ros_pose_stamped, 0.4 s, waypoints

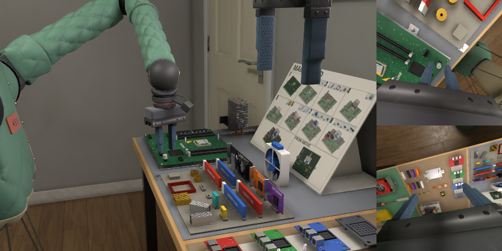R 577 -591 362, 0 0 -100, 0 100 0, 110. L 541 15 58, 0 0 -100, -93 -36 0, 28. Base. Camera 324 -1054 435, 25 93 -28, 96 -26 -2
right_pose: {position: {x: 0.5767, y: -0.5914, z: 0.3621}, orientation: {x: 0.000, y: -1.000, z: 0.000, w: 0.001}}
right_gripper: {position: 0.1100}
left_pose: {position: {x: 0.5407, y: 0.0148, z: 0.0576}, orientation: {x: -0.823, y: 0.568, z: 0.000, w: 0.001}}
left_gripper: {position: 0.0278}
base: {forward: 0.0000, left: 0.0000, turn_left: 0.000}

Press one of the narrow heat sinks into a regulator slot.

right_pose: {position: {x: 0.5762, y: -0.5910, z: 0.3621}, orientation: {x: 0.000, y: -1.000, z: -0.001, w: 0.001}}
left_pose: {position: {x: 0.5408, y: -0.1057, z: 0.0598}, orientation: {x: -0.928, y: 0.372, z: -0.003, w: 0.001}}
